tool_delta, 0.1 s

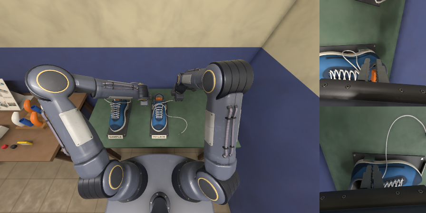R 110 603 497, -11 98 16, 8 17 -98, 3. L -92 582 483, 0 86 51, 0 -51 86, 13. Base. Head 0 54. Camera 803, 0 81 59, 100 0 0

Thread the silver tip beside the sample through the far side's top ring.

R532502461496515503497 L468500516500500500500
